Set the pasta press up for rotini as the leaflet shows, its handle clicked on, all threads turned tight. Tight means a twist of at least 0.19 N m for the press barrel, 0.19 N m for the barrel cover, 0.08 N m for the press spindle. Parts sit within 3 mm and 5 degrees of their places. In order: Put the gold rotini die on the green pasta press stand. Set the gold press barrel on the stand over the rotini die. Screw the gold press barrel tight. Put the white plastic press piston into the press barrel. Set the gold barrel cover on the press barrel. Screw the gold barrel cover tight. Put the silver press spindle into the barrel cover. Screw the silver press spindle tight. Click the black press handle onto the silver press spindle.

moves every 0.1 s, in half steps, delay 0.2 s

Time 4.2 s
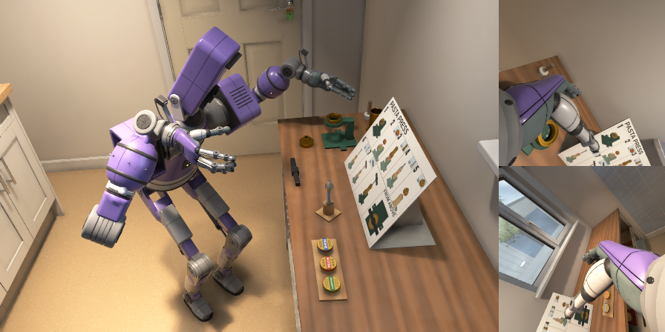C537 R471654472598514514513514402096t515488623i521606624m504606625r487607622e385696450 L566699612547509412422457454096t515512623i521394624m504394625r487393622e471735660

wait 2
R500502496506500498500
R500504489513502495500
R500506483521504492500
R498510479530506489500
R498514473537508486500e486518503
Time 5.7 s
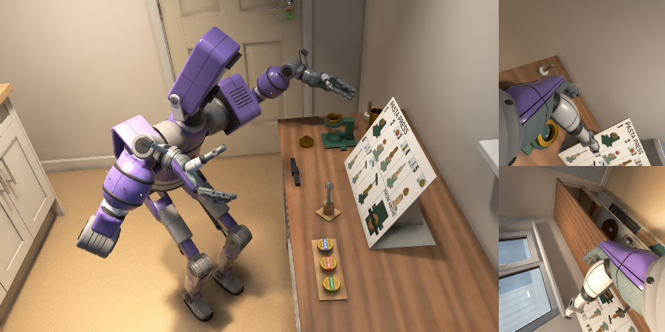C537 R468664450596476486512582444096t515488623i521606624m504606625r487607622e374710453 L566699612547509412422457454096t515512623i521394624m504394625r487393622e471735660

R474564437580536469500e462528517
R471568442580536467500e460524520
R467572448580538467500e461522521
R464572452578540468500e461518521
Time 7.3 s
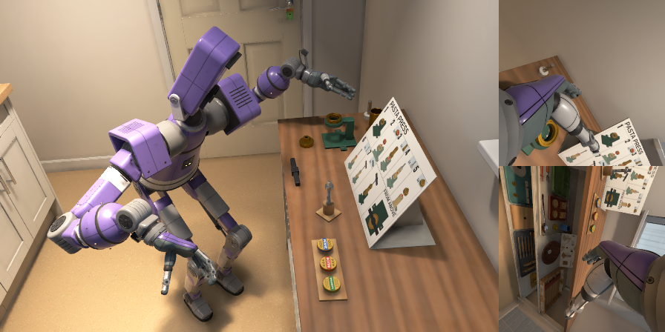C537 R439721416516558420595514529096t515488623i521606624m504606625r487607622e346718469 L566699612547509412422457454096t515512623i521394624m504394625r487393622e471735660

R491518499520516490500e490494506
R494514500514512492500e491498505
R496506500509508495500e496496501
R498502501
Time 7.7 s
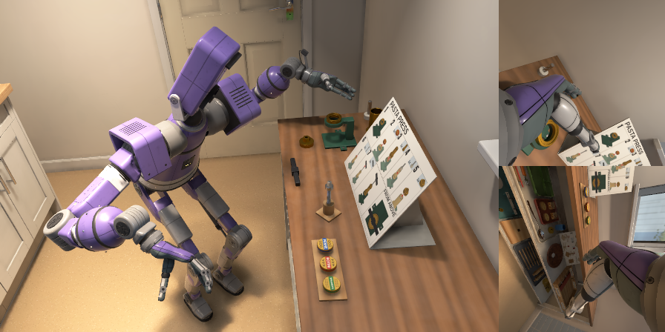C537 R436726417510571430599501515096t515488623i521606624m504606625r487607622e344717470 L566699612547509412422457454096t515512623i521394624m504394625r487393622e471735660

hold
hold
L509492490
L519480478
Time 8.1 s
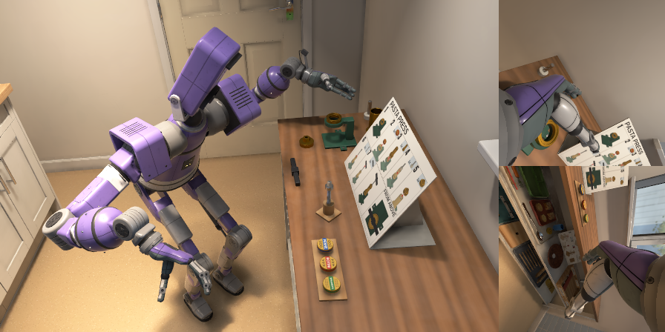C537 R436727417510572431599500513096t515488623i521606624m504606625r487607622e344716470 L566699612547509412422457454096t515512623i521394624m504394625r487393622e471735660

L533468464
L544458453
L548454447
L548452447
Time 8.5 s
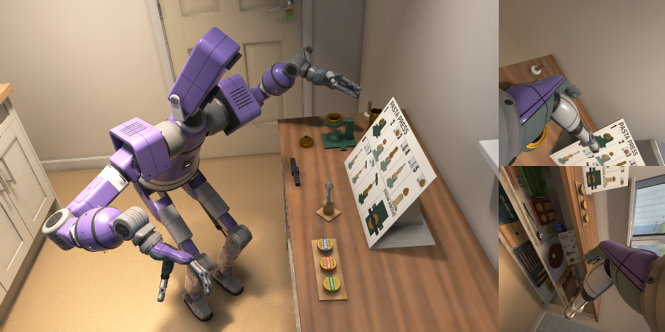C537 R436727417510572431599500513096t515488623i521606624m504606625r487607622e344716470 L573692604547509412422457454096t515512623i521394624m504394625r487393622e483728662

L546452448
L544456453
L535466463
L523478476
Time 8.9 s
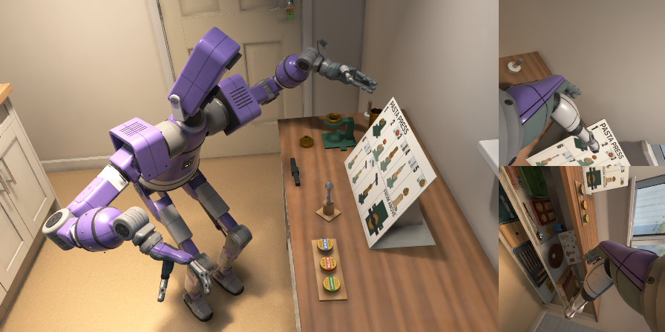C537 R436727417510572431599500514096t515488623i521606624m504606625r487607622e344716470 L584682593547509412422457454096t515512623i521394624m504394625r487393622e499717660

R500500500 L511488489
hold
L500500500
hold
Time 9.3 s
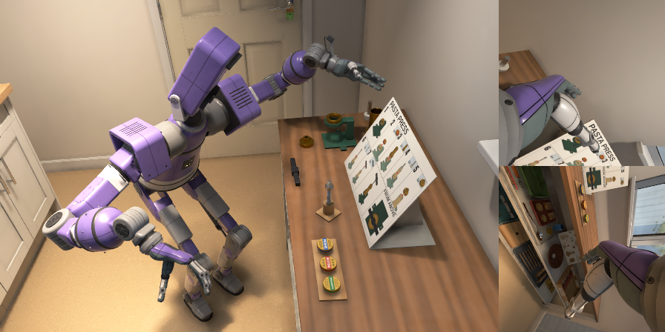C537 R436727417510572431599500514096t515488623i521606624m504606625r487607622e344716470 L587679589547509412422457454096t515512623i521394624m504394625r487393622e503714658

hold
L498502494498502501500
L493502481494506502500
L487502460490512506500
L479502440484518508500
L470504422477526513500
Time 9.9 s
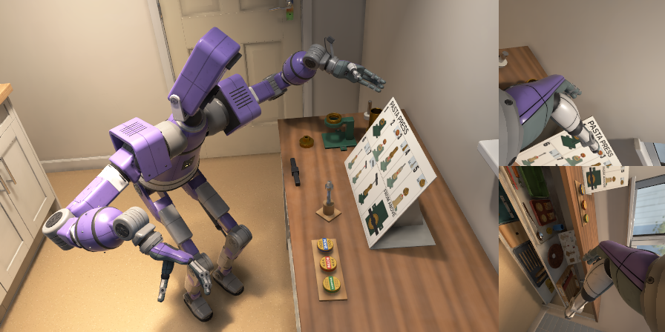C537 R436727417510572431599500514096t515488623i521606624m504606625r487607622e344716470 L585679585543506410421453459096t515512623i521394624m504394625r487393622e504714658

L459506409473530519500
L445506397467534526500
L434504388463540531500
L424502390460542541500
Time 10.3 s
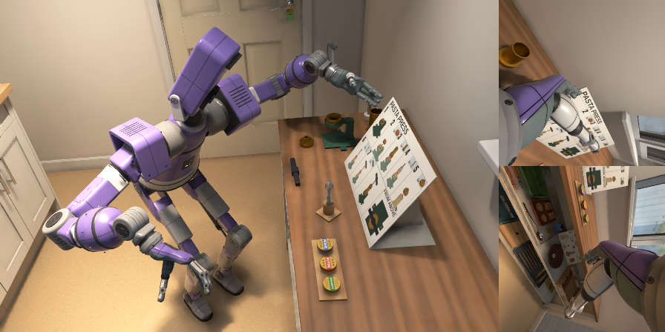C537 R436727417510572431599500514096t515488623i521606624m504606625r487607622e344716470 L573680561519488403425434494096t515512623i521394624m504394625r487393622e508713655

L412498394459542550500
L404496400456542560500
L406490412457540568500
L414480428458538574500
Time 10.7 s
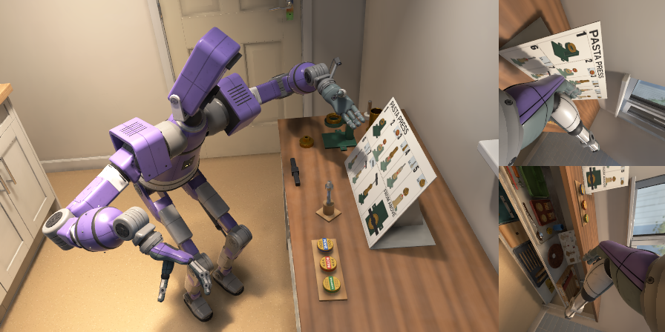C537 R436727417510572431599500513096t515488623i521606624m504606625r487607622e344716470 L553678539500460408461416537096t515512623i521394624m504394625r487393622e514711652

L428468442457534579500e524494480
L452458458456528581500e523500481
L482450475455518579500e520502479
L509446490457510577500e516506481
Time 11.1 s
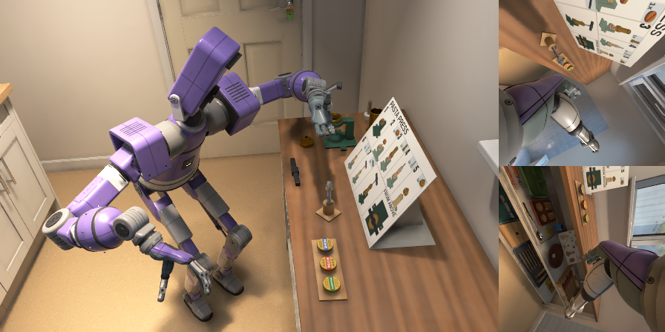C537 R436727417510572431599500513096t515488623i521606624m504606625r487607622e344716470 L541669528513435425522429566096t515512623i521394624m504394625r487393622e519708647

L534444500455502577500e516508481
L556456506460496573500e517510476
L567472508464492574500e516508479
L570494505473490575500e516506479
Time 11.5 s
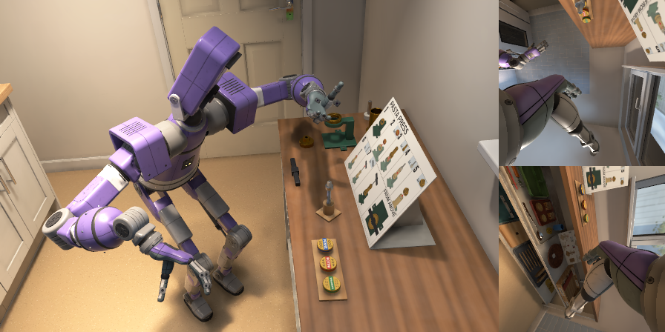C537 R436727417510572431599500513096t515488623i521606624m504606625r487607622e344716470 L549659529547431445550469581096t515512623i521394624m504394625r487393622e523709643

L571518501482488576500e517504476
L567538496489488577500e517500476
L555554492496488574500e516496479
L541568489504488571500e517494476
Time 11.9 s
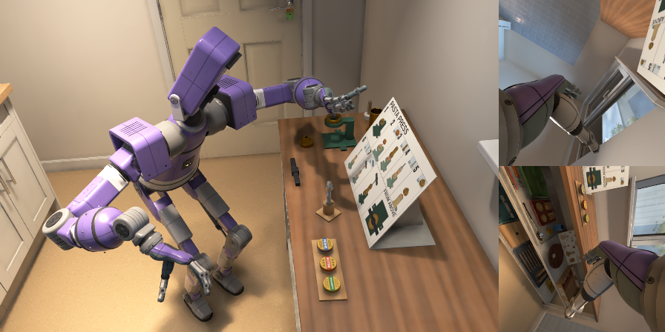C537 R436727417510572431599500514096t515488623i521606624m504606625r487607622e344716470 L567665529587468461545516588096t515512623i521394624m504394625r487393622e526710638

L525574488510490565500e514492482
L513578489515492563500e514490482
L501578491520494557500
L490576495522496552500
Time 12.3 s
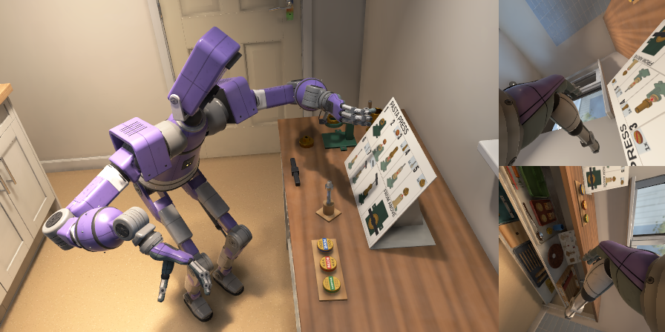C537 R436727417510572431599500514096t515488623i521606624m504606625r487607622e344716470 L572681527594510467529526592096t515512623i521394624m504394625r487393622e530709634

L482566498524498545500e510488488
L477558500524500540500e510488488
L472552504524502536500e509490486
L470544505524504529500e508492488
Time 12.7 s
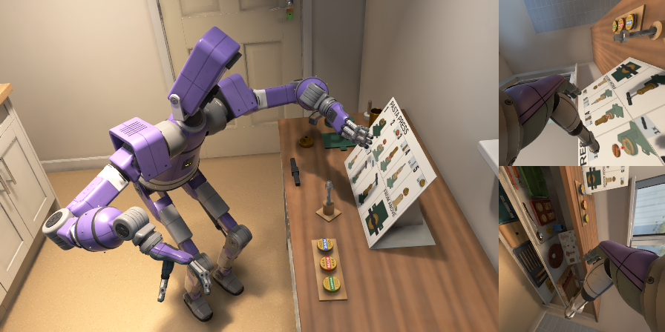C537 R436727417510572431599500514096t515488623i521606624m504606625r487607622e344716470 L569698527584547474519518596096t515512623i521394624m504394625r487393622e532706630

L471536507522504524500e508492486
L473528508519502521500e506490493
L477524507515502518500
L483516506511504513500
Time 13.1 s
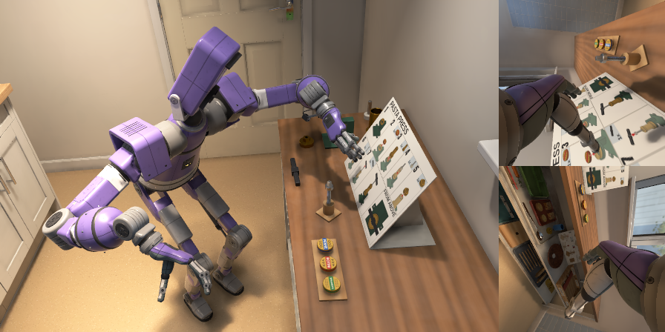C537 R436727417510572431599500514096t515488623i521606624m504606625r487607622e344716470 L562707529573566482520505598096t515512623i521394624m504394625r487393622e534704628

L489512504507502508500
L494504502504500505500
L496502501
hold
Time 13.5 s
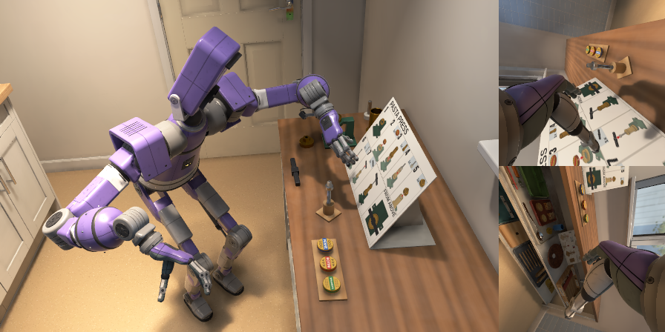C537 R436727417510572431599500514096t515488623i521606624m504606625r487607622e344716470 L559710530568572485521500598096t515512623i521394624m504394625r487393622e534705627

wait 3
Li501500500r500511501
Li502500500m501500500r500542494
Li502500500m502500500r502563467
Lm502500500r503550448
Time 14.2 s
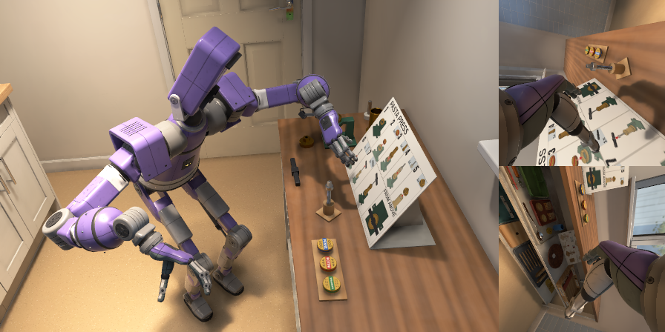C537 R436727417510572431599500514096t515488623i521606624m504606625r487607622e344716470 L559710530568572485521500598096t515512623i522394624m504394625r487401622e534704627

Lr503523456
Lr501504479
Lr500500492
hold
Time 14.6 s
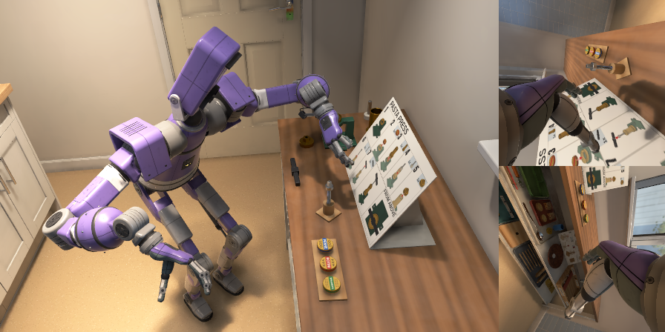C537 R436727417510572431599500514096t515488623i521606624m504606625r487607622e344716470 L559710530568572485521500598096t515512623i523394624m506394625r490461570e534704627

Lr500499497 E511497
E536490
E567480
E591473
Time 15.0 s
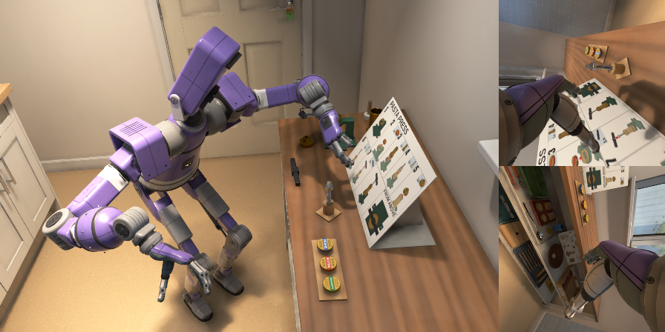C537 R436727417510572431599500514096t515488623i521606624m504606625r487607622e344716470 L559710530568572485521500598096t515512623i523394624m506394625r490460566e534704627

E595472
E577478
hold
hold
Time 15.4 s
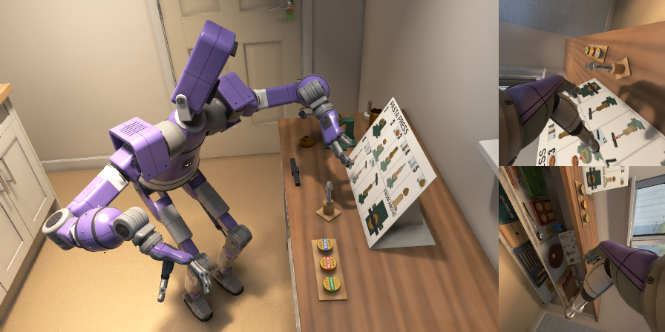C537 R436727417510572431599500514096t515488623i521606624m504606625r487607622e344716470 L559710530568572485521500598096t515512623i523394624m506394625r490460566e534704627

hold
hold
hold
hold
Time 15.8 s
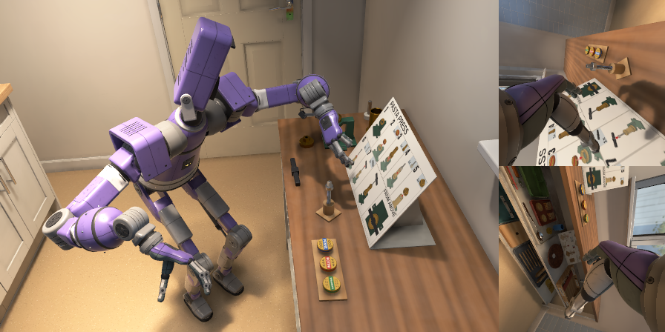C537 R436727417510572431599500514096t515488623i521606624m504606625r487607622e344716470 L559710530568572485521500598096t515512623i523394624m506394625r490460566e534704627

hold
L496500483499494504500t500496501i500507501m500504500
L491498462501486510500t500490501i500513501m500510500
L484500439500480514500t500489501i501514501m500512500e530524397
L476498424500474518500t500487500i501511500m500512500e528518379
L473496418499470520500t500488500i500504500m500512500
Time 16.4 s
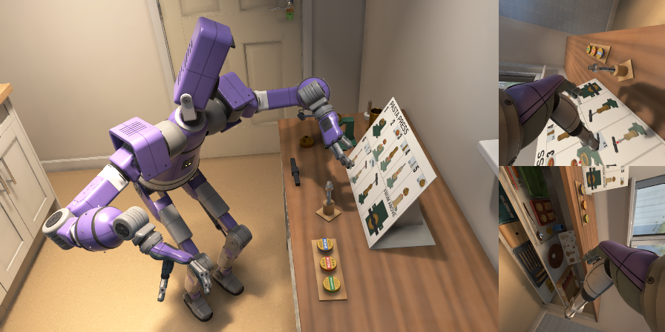C537 R436727417510572431599500513096t515488623i521606624m504606625r487607622e344716470 L557710525565576490514501599087t515505624i523405626m506401625r490460566e538709614

L475496416499468520500t500495500i500504500m500505500
L477498418497468520500t500495500i500504500m500505500
L475502418497468520500t500493500i500503500
L474506420496470518500t501476498i499510500m500511499r500500498
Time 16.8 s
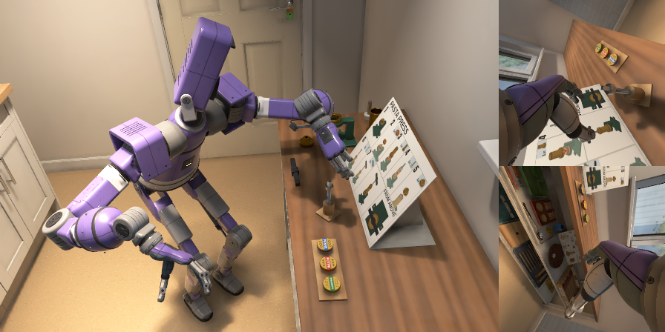C537 R436727417509572431599500513096t515488623i521606624m504606625r487607622e344716470 L551710507553585503490502600066t515494624i524413626m506413625r490460566e541709585

L474510420493470519500t500495500i500503500m500503500r500501500
L476516422493470519500t500506500i500499500m500499500r500500501
L478522422491470519500r500500501
L478528426490470517500
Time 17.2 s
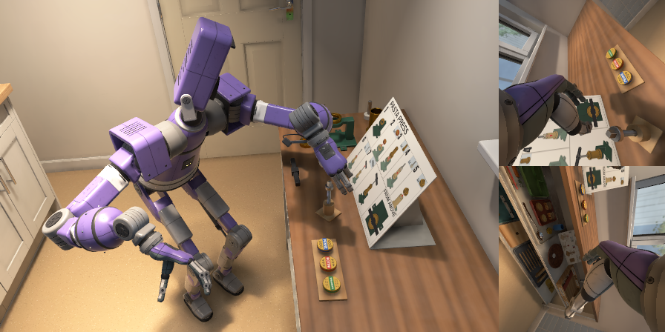C537 R436727417509572431599500513096t515488623i521606624m504606625r487607622e344716470 L545711490537592511467502594046t516480624i523420626m506419625r490460565e536708564

L478532426488470517500
L479534429486470516500
L479536429486470516500
L477536430488470517500e466494453
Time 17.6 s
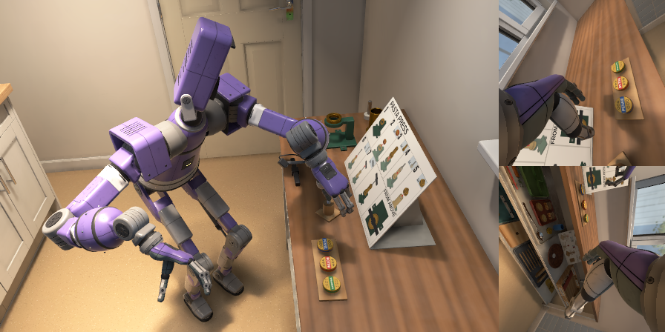C537 R436727417510572431599500513096t515488623i521606624m504606625r487607622e344716470 L540718473521597511445502584059t515490624i524416626m506416625r490460566e528710550

L477536428488468517500e467484457
L479536431486470514500e461492457
L480538437486472514500
L487540458491482509500
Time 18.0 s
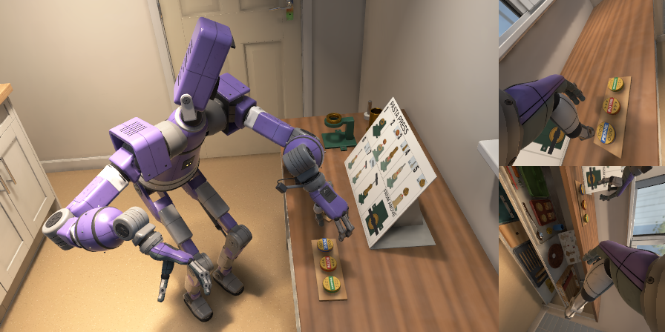C537 R436727417510572431599500513096t515488623i521606624m504606625r487607622e344716470 L533727455505600504425501566059t515490624i524416626m506416625r490460566e519708539

L494538481496492503500
L501526496
L500512500
hold
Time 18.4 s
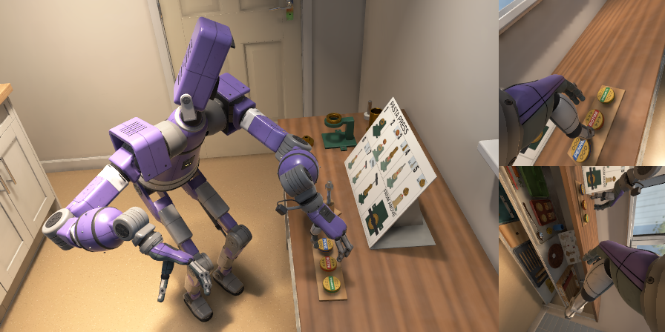C537 R436727417510572431599500514096t515488623i521606624m504606625r487607622e344716470 L531735449500600501419500559059t515490624i524416626m506416625r490460566e515711535

L500500500
L502500500
hold
hold
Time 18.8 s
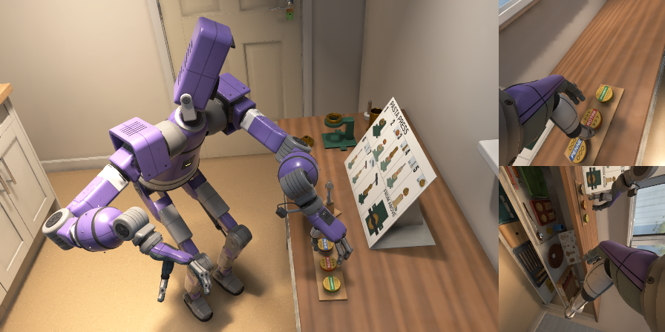C537 R436727417510572431599500514096t515488623i521606624m504606625r487607622e344716470 L531735449500600500419500559059t515490624i524416626m506416625r490460566e515711536

hold
L500514500
L502526500500500502500
L502532500
L500532500
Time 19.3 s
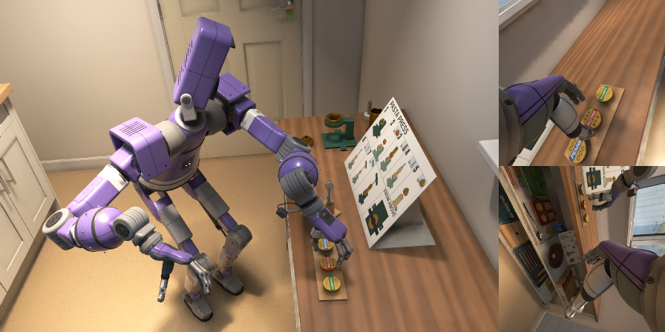C537 R436727417510572431599500514096t515488623i521606624m504606625r487607622e344716470 L531737449500600501419500559059t515490624i524416626m506416625r490460566e515713536

L498530500
L500526500
L500516500
hold
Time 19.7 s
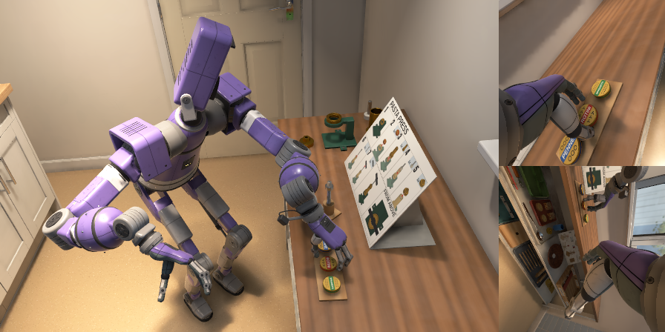C537 R436727417510572431599500514096t515488623i521606624m504606625r487607622e344716470 L532743449500600500419499559059t515490624i524416626m506416625r490460566e514716537

hold
Lt500496500i500502500m500503500
Lt500494500i500504500m500505500
Lt500494500i500505500
Lt500495500i500505500m500505500
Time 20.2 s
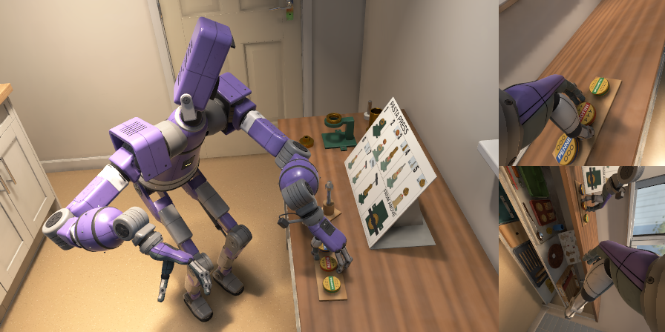C537 R436727417510572431599500514096t515488623i521606624m504606625r487607622e344716470 L532745449500600500419499559054t515487624i524418626m506419625r490460566e514717537

Lt500496500i500505500m500505500
Lt499496500i500505500m500505500
Li500506500m500505500
Lt500499500i500501500m501500500
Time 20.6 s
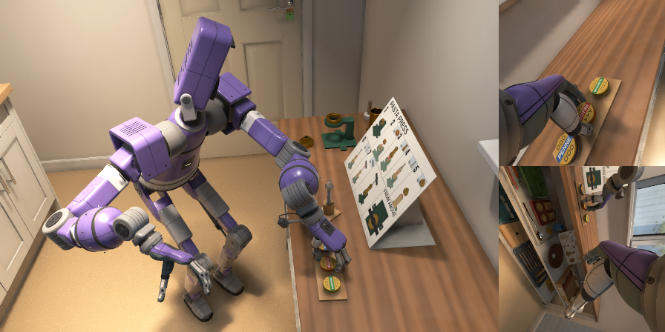C537 R436727417510572431599500514096t515488623i521606624m504606625r487607622e344716470 L532745449500600500419499559044t515483624i524424626m506424625r490460566e514717537

Lt501493499i500503499m500502499r500500499
Lt502485497i499506498m500505498r500500497
Lt502482497i499508499m500508498
Li499508499r500500497
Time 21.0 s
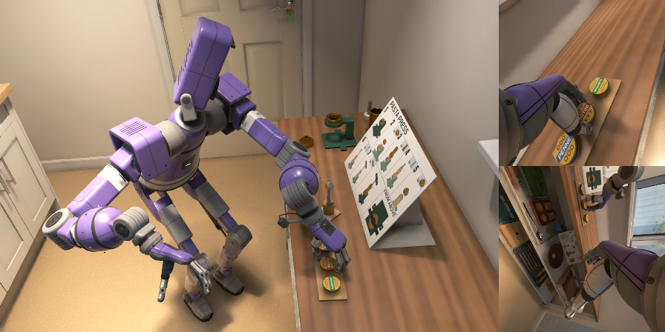C537 R436727417510572431599500514096t515488623i521606624m504606625r487607622e344716470 L532745449500600500419499559042t515482624i524425625m506425625r490460565e514717537

Lt501483497i499510499m500509498r500500497
Lr500500497
Li499510498r500500497
L500498502
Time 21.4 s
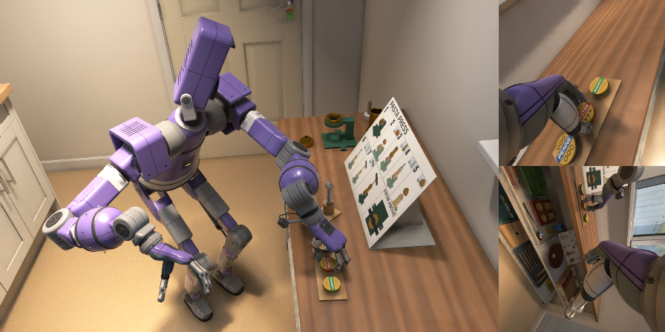C537 R436727417510572431599500514096t515488623i521606624m504606625r487607622e344716470 L532745449500600500419500559041t515481624i524425626m506426625r490460561e514717537

L500486502r500499497
L500470502
L495454509498500500500
L487452522r500499499
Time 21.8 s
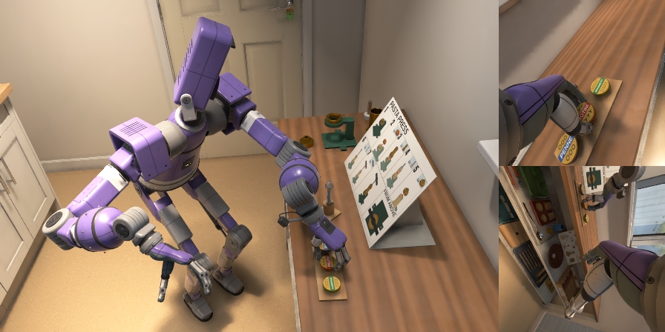C537 R436727417510572431599500514096t515488623i521606624m504606625r487607622e344716470 L531740450500600500419500559041t515481624i524426625m506426625r490459557e515715537

L480466544e527500526
L474486559e535508539
L477498553t502483497r499499499e533504537
L483502536e521502525
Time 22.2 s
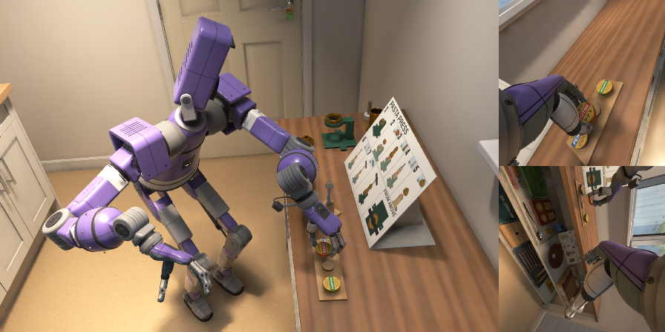C537 R436727417510572431599500514096t515488623i521606624m504606625r487607622e344716470 L528735458500600499419501559041t515481624i524426625m506426625r490458557e520715542

L492500517
hold
hold
hold
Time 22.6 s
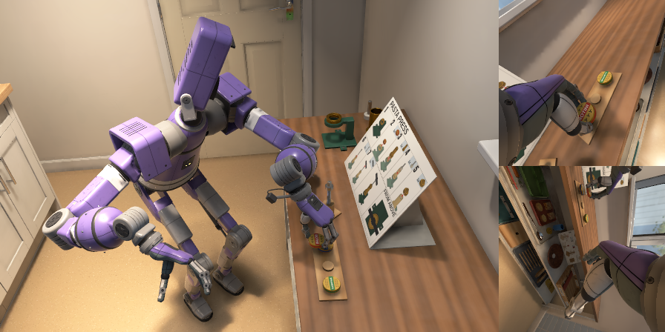C537 R436727417510572431599500514096t515488623i521606624m504606625r487607622e344716470 L525735463500600500419500559041t516482624i524426625m506426625r489457556e523716546

hold
R500494500 L500494500
R500486500e506500499 L500486500e490496497
R498476500e508496501 L500474500e484490496
R498470500e508486501 L500468500e484482496
R500462500e508478499 L500462500e484474496
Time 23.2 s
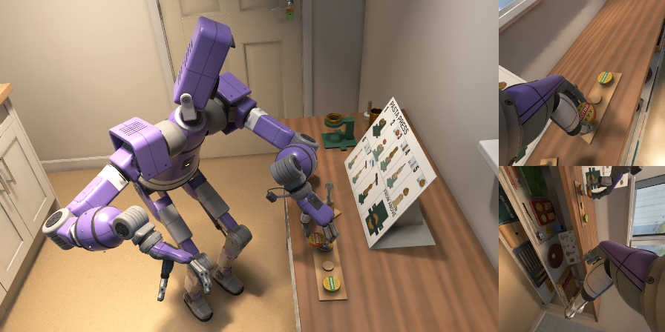C537 R436724417510572431599500514096t515488623i521606624m504606625r487607622e345716470 L525732463500600500419500559041t516482624i524426625m506426625r489457556e521715545

R500454500e508470499 L500452500e484466496
R500446500e508464497 L500446500e484460496
R500452502e506466499 L500452500500500498500e488462496
R500458500e504468501 L500456500e490464499
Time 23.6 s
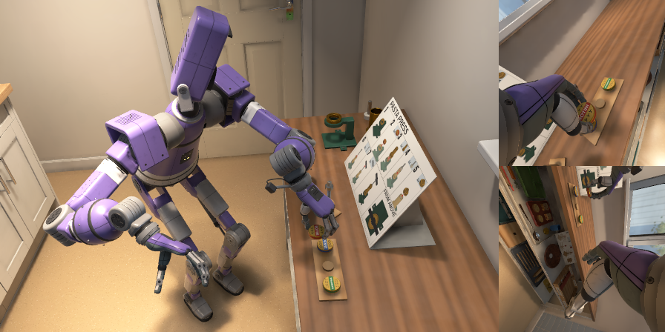C537 R436715417510572431599500514096t515488623i521606624m504606625r487607622e347709470 L525723463500600499419500559041t516482624i524426625m506426625r489457556e518707544

R500460500e504468501 L500458500e490464499
R500458500e504468501 L500458500e490464499
R500462500e504470501 L498460500e492464501
R500464500498500500500e504470503 L498462500e492466501
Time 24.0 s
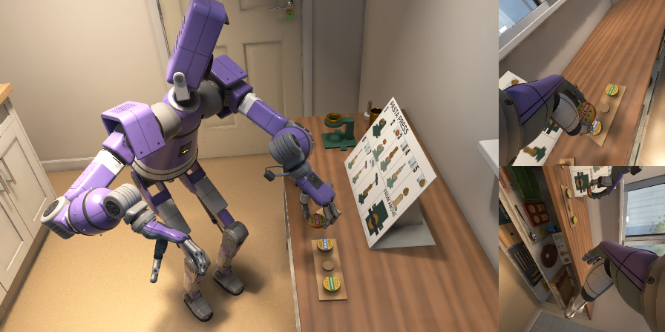C537 R436704417510572431599500514096t515488623i521606624m504606625r487607622e348702470 L525712463500600500419501559041t516482624i524426625m506426625r489457556e516699544

R500458500e504468501 L500458500e492464501
R500460500e506468501 L502458500e492464501
R500460500e504466501 L500458500e492462501
R500462500e504468503 L498462500e492464501
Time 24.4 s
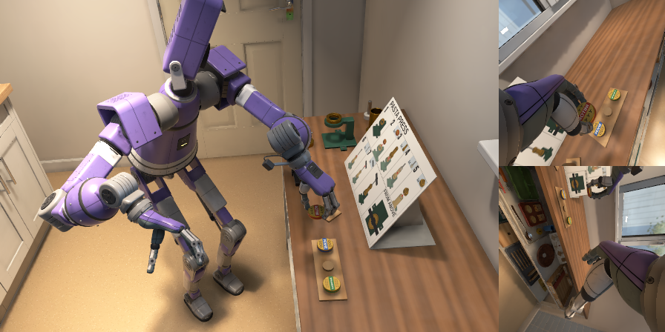C537 R436695417510571430599500514096t515488623i521606624m504606625r487607622e349695470 L525703463500600499419501559041t516482624i524426625m506426625r489457556e514691544

R500460500e504468503 L500460500498500500500e492462501
R500462500e504466503 L500460500e492462503
R500458500e504464503 L500456500e490456501
R500458500500500498500e503466504 L500456500e488456500
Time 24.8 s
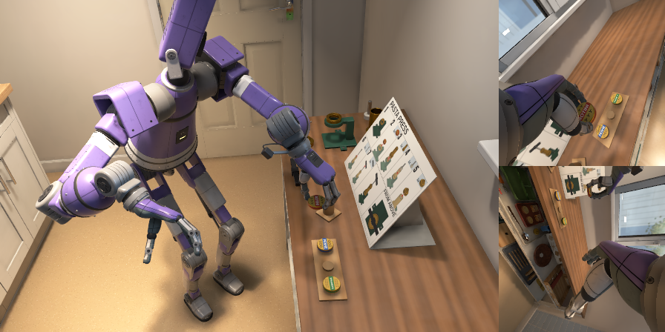C537 R436686417510571430599500514096t515488623i521606624m504606625r487607622e350687470 L525694463500600499419501559041t516482624i524426625m506426625r489457556e512683544

R500456500e503464504 L500456500e488456502
R500458502e503462504 L500458500e488454502
R500458502e505462505 L500456500e485452504
R498460500e505464507 L498458502e485452506
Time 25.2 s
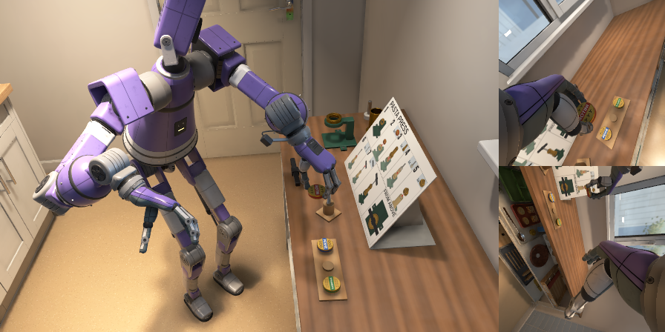C537 R436678417511571430599499514096t515488623i521606624m504606625r487607622e351679471 L525685463500600499419501559041t516482624i524426625m506426625r489457556e509673544

R498460500e505462507 L500458502498500498500e483452506
R500458500e505460509 L500456500e481450506
R500456500e507460509 L500456500e477444505
R500462502e507462511 L500462500e473444506
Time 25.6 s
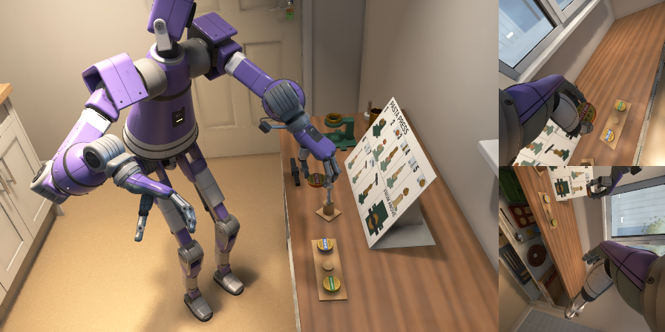C537 R436667417511571430599499514096t515488623i521606624m504606625r487607622e352670473 L525674463501600498419502559041t516482624i524426625m506426625r489457556e505662546

R500466502e506462513 L500464500e469442508
R500474500e506466517 L500474500502500502500e466444510
R502486498500500502500e506476513 L500488500e469458506
R500496498502500502500e507488507 L500498500t500482496e477480503
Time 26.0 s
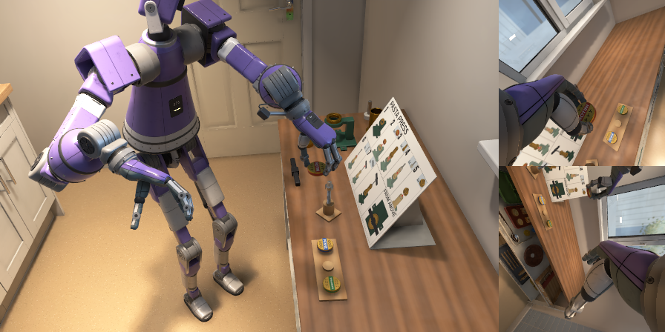C537 R436660417511571430599499514096t515488623i521606624m504606625r487607622e353662476 L525667463501600499419501559041t516482624i524426625m506426625r489457556e499649547

R500506500 L500508500502500500500e488498498
R500500500 L500502500
R500496500
hold
